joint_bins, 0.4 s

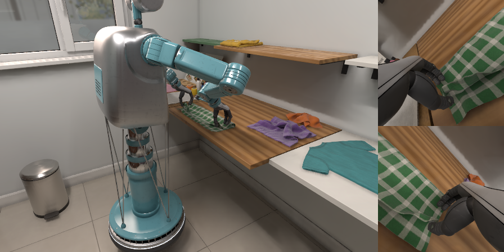R joints 75 52 -111 126 14 -68 96, 405 -191 815, 0 0 -100, 100 4 0, 43, tips 15 18 124, 21 75 125, 4 76 126. L joints 56 53 -90 127 13 -75 86, 401 188 816, 0 0 -100, -100 0 0, 42, tips 15 -18 124, 21 -75 125, 4 -75 125. Torso joints 314. Base. Camera -309 -1120 1328, 44 80 -41, 87 -49 -2

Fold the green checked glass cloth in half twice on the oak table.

127 128 128 129 129 127 128 114 128 128 128 128 128 128 128 128 128 127 129 128 129 129 128 128 112 128 128 128 128 128 128 128 128 128 128 128 128 128
